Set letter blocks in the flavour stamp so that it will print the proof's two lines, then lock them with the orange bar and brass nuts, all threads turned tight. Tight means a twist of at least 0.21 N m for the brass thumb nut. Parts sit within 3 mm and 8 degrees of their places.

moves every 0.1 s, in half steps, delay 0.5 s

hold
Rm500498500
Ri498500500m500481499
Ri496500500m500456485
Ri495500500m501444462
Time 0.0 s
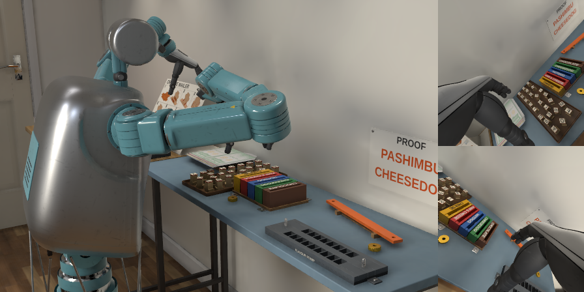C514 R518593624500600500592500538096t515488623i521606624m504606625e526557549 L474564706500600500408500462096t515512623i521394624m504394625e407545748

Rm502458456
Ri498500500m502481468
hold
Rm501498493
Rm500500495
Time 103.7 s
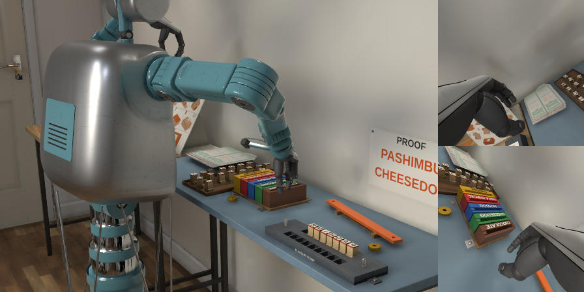C514 R541624638495600505547498588015t515526624i515568625m507543574e524545549 L458539752500600500423500436039t515481624i524426625m506426625e390532772

R456502629501464506500
R458500629501464504500
R456502629499464504500
R456502629499464504500e507512644
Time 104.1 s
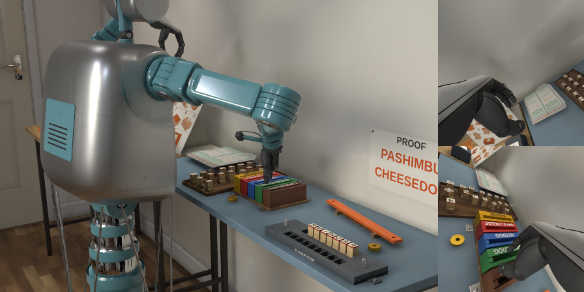C514 R532624664491600504522499597015t515526624i515568625m507543574e538558569 L458539752500600500423500436039t515481624i524426625m506426625e390532772

R456500629499464504500
R458500627501464504500
R460510618501466504500
R466518602500472502500
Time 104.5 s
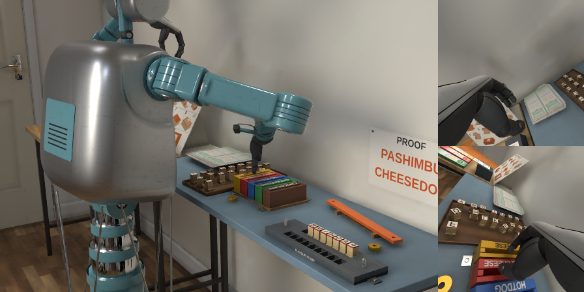C514 R524624688487599501499499600015t515526624i515568625m507543574e544565597 L458539752500600500423500436039t515481624i524426625m506426625e390532772

R478526565500482500500
R490528529
R499522504
hold
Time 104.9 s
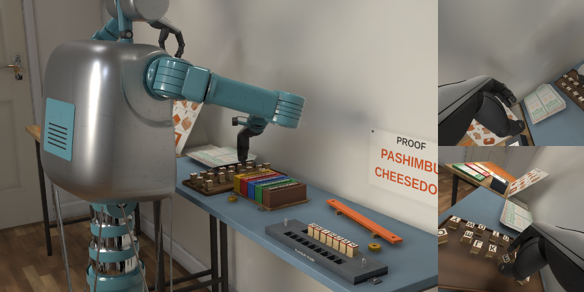C514 R515625714484599495473500596015t515526624i515568625m507543574e540568627 L458539752500600500423500436039t515481624i524426625m506426625e390532772

R502502500500500500500
hold
hold
hold
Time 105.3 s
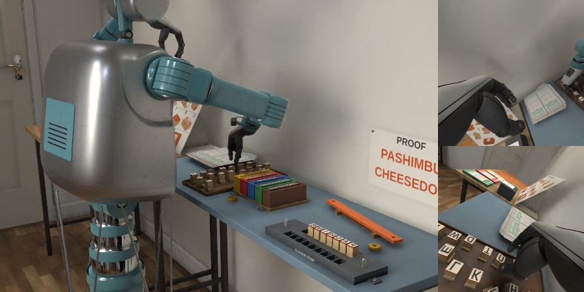C514 R511630726484598493463500593015t515526624i515568625m507543574e534571637 L458539752500600500423500436039t515481624i524426625m506426625e390532772

R495500503
R489504505
R489518505
R494530501
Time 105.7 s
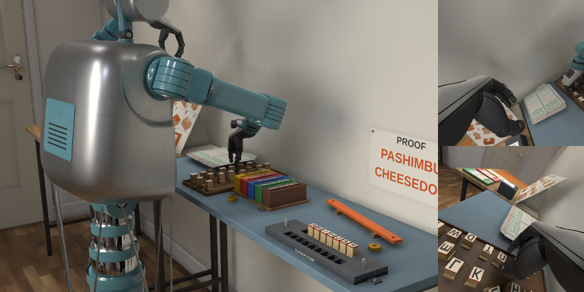C514 R511630726484598493463500593015t515526624i515568625m507543574e534571637 L458539752500600500423500436039t515481624i524426625m506426625e390532772

R498528500
R500520500t500502500i500498500
R500510500t500504500i500496500
Rt500504500i500495500
Rt500504500i500495500
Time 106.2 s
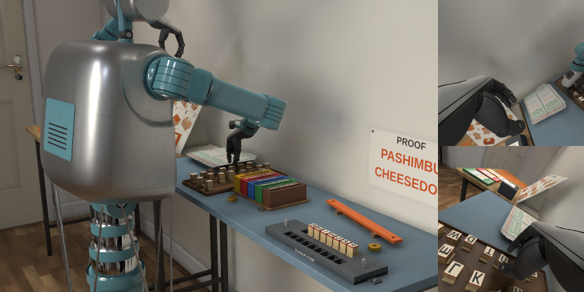C514 R509633727484598493463500593015t515526624i515568625m507543574e533573638 L458539752500600500423500436039t515481624i524426625m506426625e390532772

Rt499504500i500495500
Rt500503500i501495500
Rt500499500i500499500
Rt501506498i501493498m500500499
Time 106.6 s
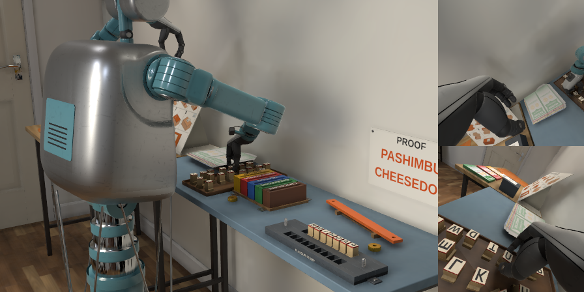C514 R509636727484598493463500593010t515529624i515565625m507543574e532574639 L458539752500600500423500436039t515481624i524426625m506426625e390532772

Rt501513496i502487495m500500497
Rt502518494i503483493
R500498500i503484494m500500497
R500486500t502518494m500500497
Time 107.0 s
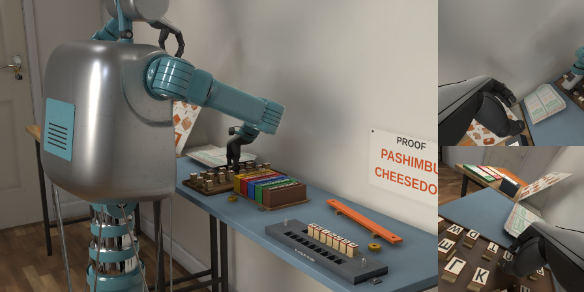C514 R509636727484598493463500593006t515531624i516561626m507543574e532574639 L458539752500600500423500436039t515481624i524426625m506426625e390532772

R500468500m500500497e514478499
R500442502m500500497
R501424498
R506430482500506500500i502484494m500500497
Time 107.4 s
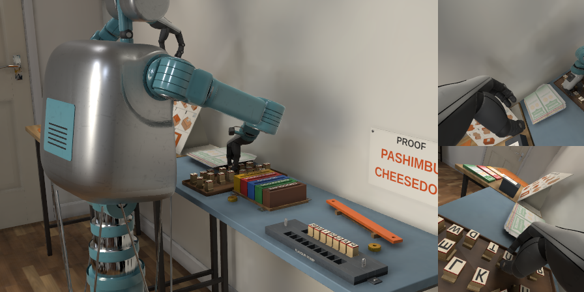C514 R509636727484598493463500593004t515532624i516559625m507543571e532574639 L458539752500600500423500436039t515481624i524426625m506426625e390532772

R513452460500512500500
R527476422498522500500m500500497
R538492390498532500500e542480379
R542500373498538500500
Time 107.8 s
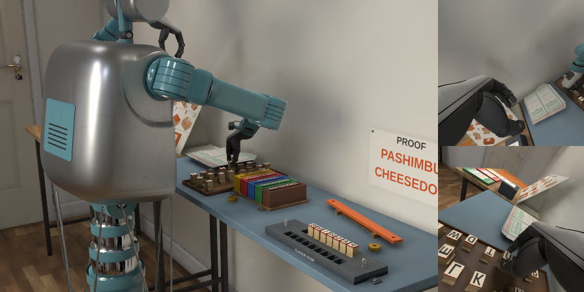C514 R509628727484599493463500593004t515532624i516560625m507544568e535568638 L458539752500600500423500436039t515481624i524426625m506426625e390532772

R542500371498538500500m500501498
R542502371496538501500
R542500371496538501500
R542500371496538501500
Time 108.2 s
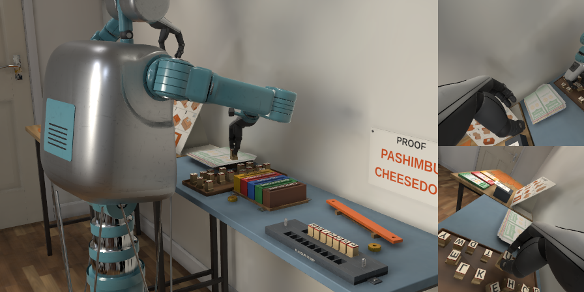C514 R513619715484599495474501597004t515532624i516559625m507544565e543564621 L458539752500600500423500436039t515481624i524426625m506426625e390532772

R542500371496538501500
R544502371496538501500
R544500373498538500500
R544500373498538500500
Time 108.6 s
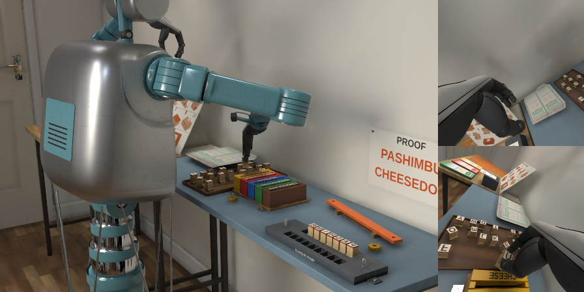C514 R522619688483599499502502600005t515532624i516559625m507545563e545561591 L458539752500600500423500436039t515481624i524426625m506426625e390532772

R544500371496538501500
R544502371497538503500
R542502371497538503500e416444423
R542500371496538501500
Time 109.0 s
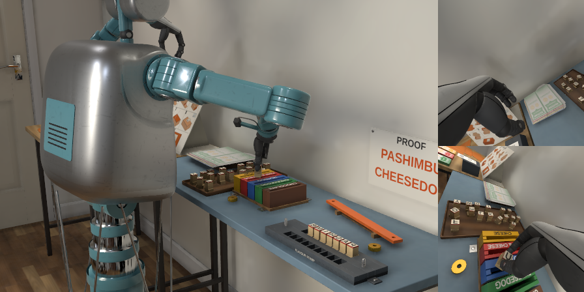C514 R531619661483598502530503595005t515532624i516559625m507545563e535553563 L458539752500600500423500436039t515481624i524426625m506426625e390532772

R544500373498538500500
R544500371499538502500
R542500371499538502500
R540500380498536500500e449464485
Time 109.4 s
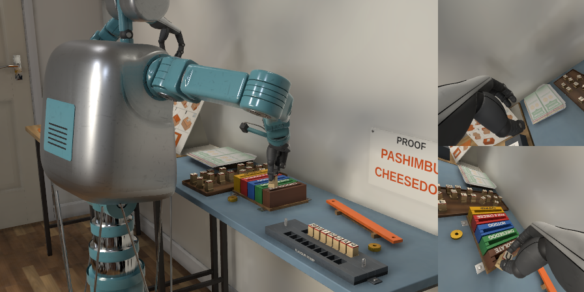C514 R540619635482598505555505584005t515532624i516559625m507545563e519541545 L458539752500600500423500436039t515481624i524426625m506426625e390532772

R535504395498530500500e463478490
R523516433498520500500
R511528469
R504530491498502500500
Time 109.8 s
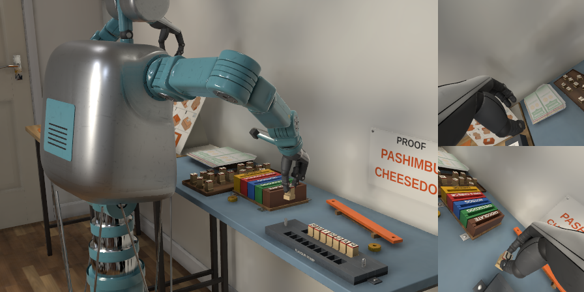C514 R549619608483598509575507565005t515532624i516559625m507545563e503530536 L458539752500600500423500436039t515481624i524426625m506426625e390532772

R500526500
hold
R500504500
hold
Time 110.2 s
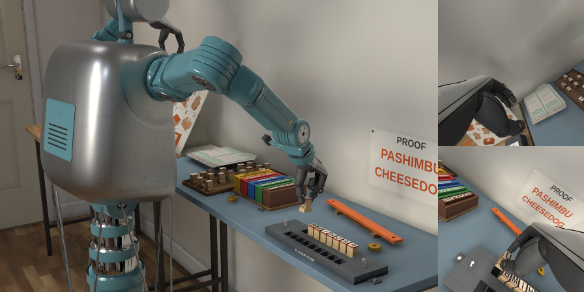C514 R555621590485598512586507550005t515532624i516559625m507545563e499528535 L458539752500600500423500436039t515481624i524426625m506426625e390532772

hold
hold
R500512502
R500524502500502500500
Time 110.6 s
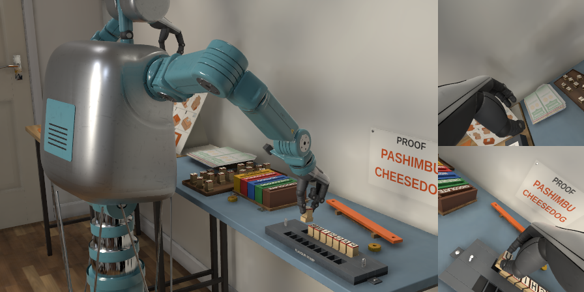C514 R555626589485598511586508550005t515532624i516559625m507545563e501530536 L458539752500600500423500436039t515481624i524426625m506426625e390532772

R500530502
R502528500
R502522500498500500500
R500514500
R502508501
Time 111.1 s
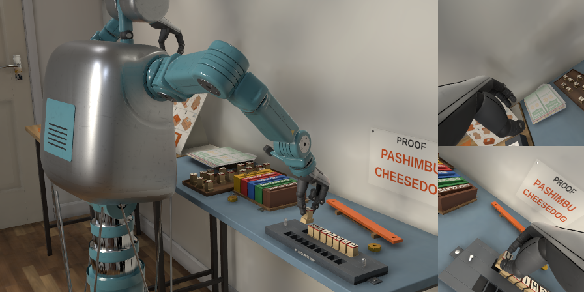C514 R555628589485598511587508549005t515532624i516559625m507545563e502531536 L458539752500600500423500436039t515481624i524426625m506426625e390532772

R505504503502500500500
R502504500506500490500
R495506495508500484500
R493506497507500486500
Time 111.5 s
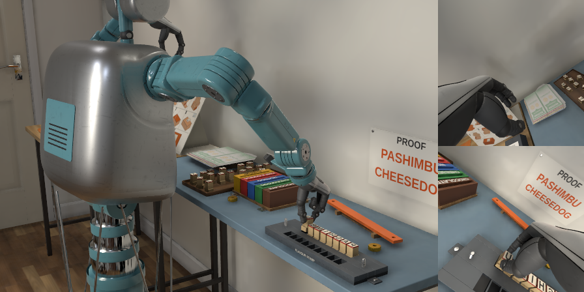C514 R556633590484598510587509549005t515532624i516559625m507545563e504534536 L458539752500600500423500436039t515481624i524426625m506426625e390532772

hold
hold
hold
hold
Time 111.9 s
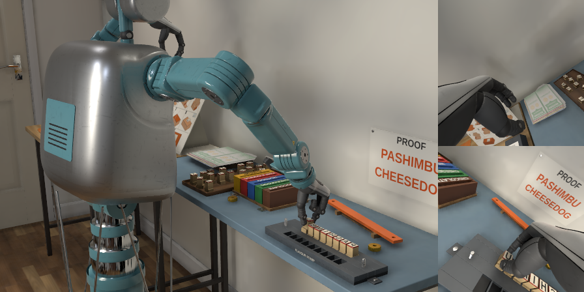C514 R556634589490599513587502549005t516532624i516559625m507545563e501537535 L458539752500600500423500436039t515481624i524426625m506426625e390532772

R500504498501500498500
R498508499503500495500t502513496i502488496
R498508499t501504499i501496499
Rt500499500i500501500
Rt500499500i500501500
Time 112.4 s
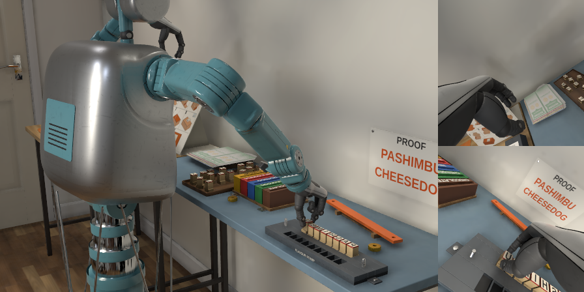C514 R555634589493599515587499549005t516532624i516559625m507545563e499539534 L458539752500600500423500436039t515481624i524426625m506426625e390532772

Rt500498500i500501500
Rt500498500i500502500
Rt500496500i500504500
hold
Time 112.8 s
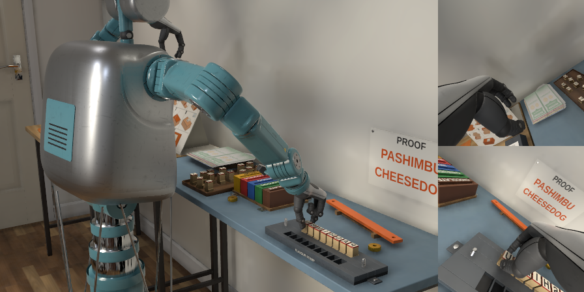C514 R555636589495599516587497549006t516532624i516560625m507545563e498541533 L458539752500600500423500436039t515481624i524426625m506426625e390532772

Ri500503500m500499505
Ri500502500m500499506
R500498500t499499500m499500506
R500482500i499501500m499500503
R500464502m500500502
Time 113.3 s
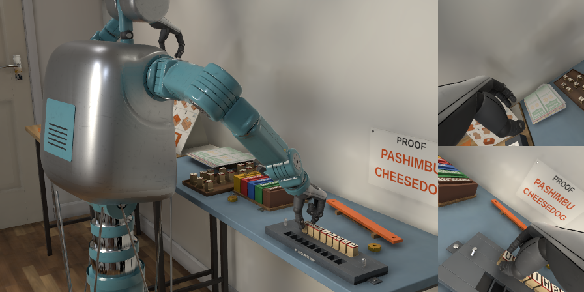C514 R555636589495599516587497549012t516528624i516564625m507545563e498541533 L458539752500600500423500436039t515481624i524426625m506426625e390532772

R498446509500498500500m500500502
R497438521500494500500m500500502
R491456560498486499500m500500502
R486484600493476497500m500500502
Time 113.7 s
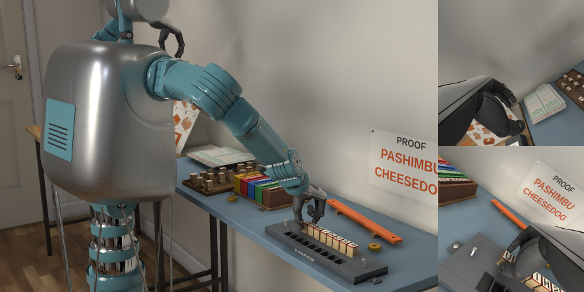C514 R555635589495599516587497549014t515526624i516567625m506544569e497540533 L458539752500600500423500436039t515481624i524426625m506426625e390532772

R484498625493470496500m500500502
R482500632492468494500m500500502
R480500634492468494500m500500502
R478502635492466494500
